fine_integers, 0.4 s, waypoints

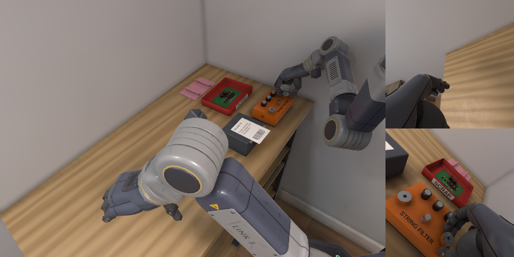R 279 -518 71, 0 0 -100, 97 -25 0, 25, tips 15 26 124, 24 67 126, 6 67 125, -10 41 66, -21 39 59. L 553 154 277, 0 0 -100, -100 0 0, 96, tips 15 12 123, 21 -106 124, 4 -106 125, -13 -107 122, -28 -104 102. Base. Camera 377 324 697, 25 -66 -71, -96 -27 -9
27922,-51794,7101,24792,19264,-52,2536,1493,2648,12420,2407,6692,12572,609,6675,12550,-966,4059,6592,-2134,3942,5902,55285,15420,27659,22209,-22207,-25,9600,1503,1197,12309,2111,-10565,12424,401,-10619,12530,-1256,-10691,12154,-2816,-10436,10223,0,0,0

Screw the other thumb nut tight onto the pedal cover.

27884,-51815,6928,25439,18439,-57,381,1599,3492,12230,2317,6013,12385,612,6125,12387,-965,4059,6501,-2099,3921,5913,55334,15381,27654,22209,-22208,-19,9600,1501,1197,12309,2112,-10565,12424,401,-10619,12530,-1257,-10691,12154,-2817,-10436,10223,-3,-5,-3
